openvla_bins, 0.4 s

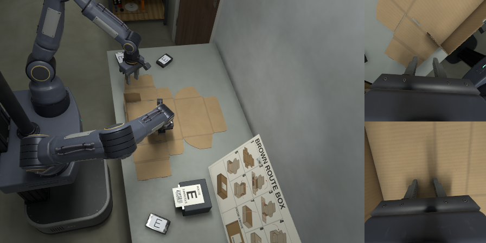R -113 41 1347, -17 30 94, 97 -12 21, 40. L -237 -198 1367, -13 57 81, -65 56 -50, 40. Base. Camera 1177, 12 -54 -84

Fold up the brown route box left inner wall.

128 128 128 128 128 128 93 138 99 186 137 62 32 117 128 128 128
